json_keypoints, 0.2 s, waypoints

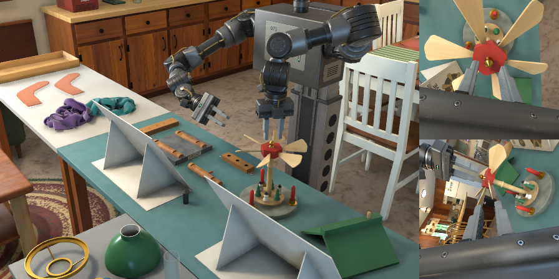R 549 86 240, -2 99 -16, 57 -12 -81, 20. L 544 313 264, 0 0 -100, -85 53 0, 34. Base. Camera 1530 1144 912, -58 -67 -46, -75 66 -1
{"right": {"points": [550.7, -32.2, 258.7, 537.3, 88.7, 256.3, 560.0, 83.9, 223.8]}, "left": {"points": [543.8, 312.6, 383.9, 521.0, 326.9, 263.9, 566.8, 298.2, 264.0]}, "base": [0.0, 0.0, 0.000]}

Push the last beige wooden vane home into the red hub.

{"right": {"points": [550.6, -32.5, 259.3, 537.1, 88.4, 256.9, 559.9, 83.6, 224.4]}, "left": {"points": [544.2, 312.6, 428.7, 521.2, 327.0, 308.7, 567.1, 298.3, 308.7]}}
